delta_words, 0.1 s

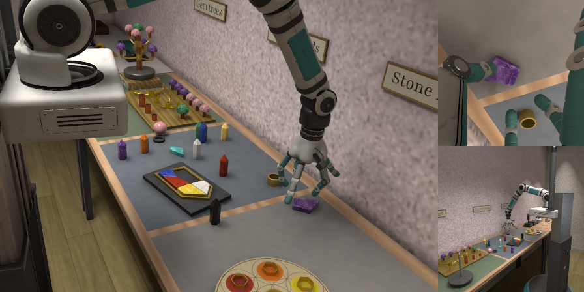R 269 601 956, -1 100 -1, -68 0 73, 70, tips 0 -43 147, 110 -36 132, 25 35 147, -25 35 147, -111 -36 131. Base. Camera 1480, 3 46 89, 100 -6 0

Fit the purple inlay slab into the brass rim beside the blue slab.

R right 14 down 16 near 1 ccw 2 open 1t500500500i503499496m500500500r500500500l498500498 B500500500
